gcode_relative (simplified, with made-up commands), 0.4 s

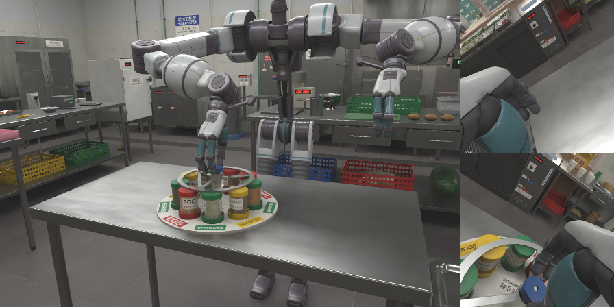R 725 -23 136, 1 1 -100, 100 -7 0, 45, tips 19 25 153, 31 88 154, 6 93 155. L 578 440 248, 0 0 -100, -100 0 0, 75, tips 21 -11 153, 30 -105 155, 6 -106 155. Base. Camera 1666 424 445, -89 -38 -25, -38 92 -3

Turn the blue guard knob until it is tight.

T1 G91 G1 X-2.4 Y-4.1 Z54.5 A0.2 B-0.1 C0.5 S75.6
T1 M100 (thumb) 0.4 -10.4 0.0
T1 M100 (index) -0.2 10.4 0.0
T1 M100 (middle) -1.1 12.2 0.0
T2 G91 G1 X0.0 Y0.0 Z0.0 A0.0 B0.0 C0.0 S74.9
